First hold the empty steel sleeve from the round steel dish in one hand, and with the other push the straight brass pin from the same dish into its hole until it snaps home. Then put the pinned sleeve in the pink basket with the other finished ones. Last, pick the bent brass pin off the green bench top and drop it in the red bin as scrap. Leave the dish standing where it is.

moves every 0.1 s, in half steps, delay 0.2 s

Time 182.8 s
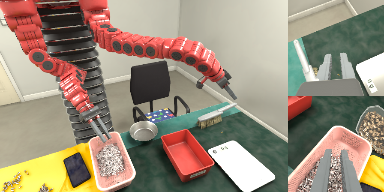C532 R457628371555565447438490422015e407593455 L600608413567575503504500400015e509553434

R497496501 L495498502
L495502502
Re501506496 L495508502e501510498
Re504512495 L497514501e503516499
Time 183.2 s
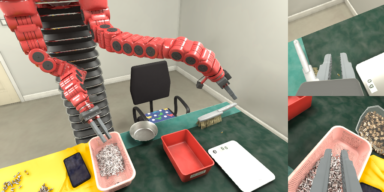C532 R457628371555565447438490422015e407593455 L600608414567575503504500400015e509553434

Re507516494 L497518501e503522499
Re509516495 L497524501e503526499
Re509516493 L497528503e500532500
R499496502e511520494 L497534503e500538500
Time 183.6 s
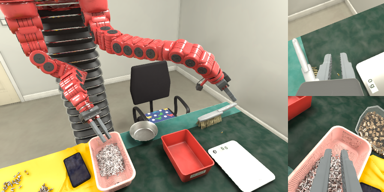C532 R457627371555564447438490422015e407595455 L600611413567575503503500400015e509555434

Re512522492 L495538502e500542500
Re513524490 L496544500e501546498
Re513526490 L496546500e501550498
Re515528489 L497550501e503554499
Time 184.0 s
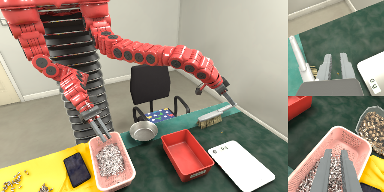C532 R457627371555564447438490422015e409598454 L600617414567575503504500400015e509561434

Re516528487 L497552503e502556501
Re516528487 L497554503e502556501
Re517528485 L497556503e502556501
Re517528483 L497556501e503558499
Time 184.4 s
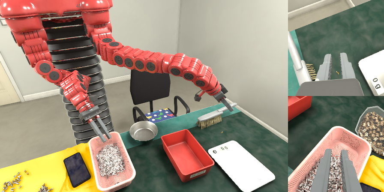C532 R457627371555564447438490422015e411602453 L600626413567575503504500400015e509569434

Re518528481 L496556500e503560499
Re518526481 L497554501e502558501
Re517526483 L497554503e500558500
Re518524481 L497552503e500556500
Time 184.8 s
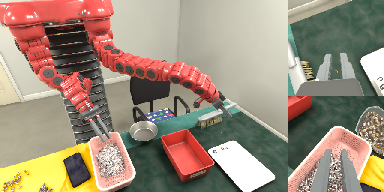C532 R457627371555564447438490423015e414607451 L600636413567575503503500400015e509579434

Re516524481 L497550503e500554500
R497498501e514522482 L496546500e501550498
R497500501e513520484 L496542500e503546499
Re513516484 L497538501e503542499
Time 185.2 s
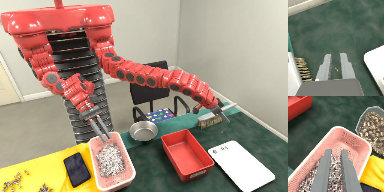C532 R458627371555564447438490422015e417611448 L600645414567575503504500400015e509588434

Re510514485 L497534503e502538501
Re510512487 L497530503e502532501
Re506510490 L497524503e500526500
L497518501e503518499
